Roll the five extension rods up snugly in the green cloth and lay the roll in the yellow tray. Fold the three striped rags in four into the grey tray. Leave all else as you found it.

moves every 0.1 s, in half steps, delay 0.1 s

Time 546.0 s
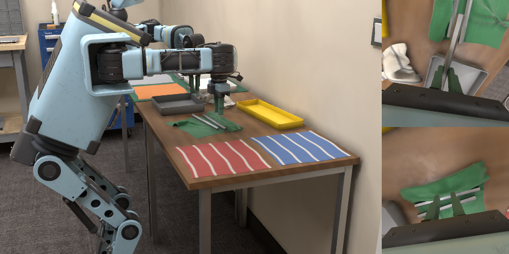C520 R527640681501600500538500407026e520569606 L502627718500600500408500461014e452568777

R500524503500492500500
hold
hold
hold
hold
R500504500
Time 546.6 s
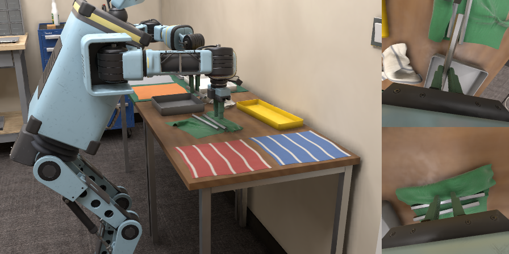C520 R527643681501600500541500409026e520571606 L502627718500600500408500461014e452568777

R500508500
R500512500501502502500
R501510502
hold
R500500500
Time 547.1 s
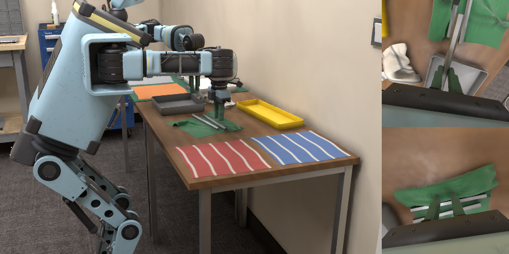C520 R527645681500600500540500408026e520572607 L502627718500600500408500461014e452568777

hold
hold
hold
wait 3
R500502500
R500502500500500500494
